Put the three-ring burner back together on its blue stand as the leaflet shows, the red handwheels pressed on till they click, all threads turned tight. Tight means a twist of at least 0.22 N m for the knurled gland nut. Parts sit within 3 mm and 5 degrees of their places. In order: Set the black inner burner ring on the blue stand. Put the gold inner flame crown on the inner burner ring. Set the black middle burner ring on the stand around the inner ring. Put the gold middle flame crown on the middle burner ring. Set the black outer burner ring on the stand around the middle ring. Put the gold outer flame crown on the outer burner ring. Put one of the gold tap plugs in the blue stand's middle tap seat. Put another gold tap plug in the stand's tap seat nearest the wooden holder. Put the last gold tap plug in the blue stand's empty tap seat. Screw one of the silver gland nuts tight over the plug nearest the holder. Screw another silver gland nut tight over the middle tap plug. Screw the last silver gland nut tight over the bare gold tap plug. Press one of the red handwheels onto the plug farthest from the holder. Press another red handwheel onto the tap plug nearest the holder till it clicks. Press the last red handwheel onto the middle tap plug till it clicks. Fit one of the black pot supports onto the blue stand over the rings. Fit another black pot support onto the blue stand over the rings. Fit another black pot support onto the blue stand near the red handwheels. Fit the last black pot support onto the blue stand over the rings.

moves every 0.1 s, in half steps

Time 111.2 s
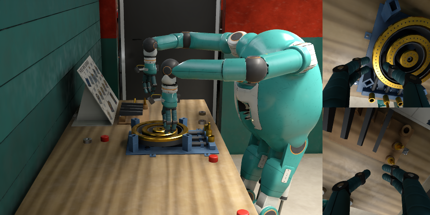C516 R483632771500600500455500589026t500478646i512521647m488521646e532574827 L505633636496600507473492596029t500524646i512477647m488477646e579572611

R456514569502522499500
R471520547500514500500
R485520526500508500500
R494514510
R498508501
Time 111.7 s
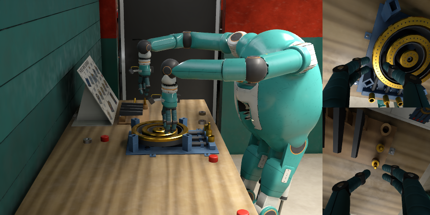C516 R477636780500600500464500593026t500478646i512521647m488521646e533574829 L505633636496600507473492596029t500524646i512477647m488477646e579572611

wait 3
R500500500
hold
hold
R500502500
R502506499
R503514496
